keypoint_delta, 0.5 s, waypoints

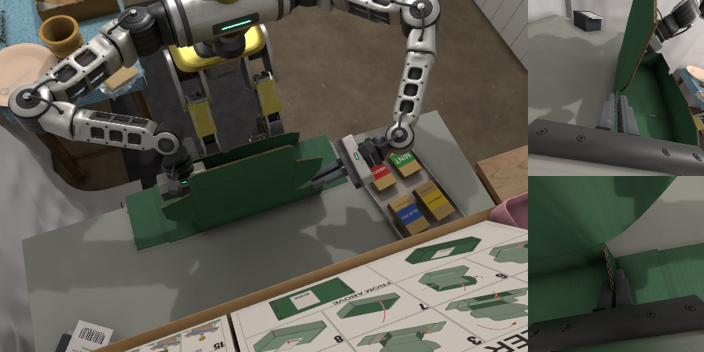R -159 993 367, 19 82 -54, -94 0 -34, 2. L 129 925 427, -87 39 -31, -34 0 94, 7. Base. Camera 1821, 1 90 43, 100 -1 0

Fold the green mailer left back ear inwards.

R501516502497495490506495494 L509529477518533499513533512
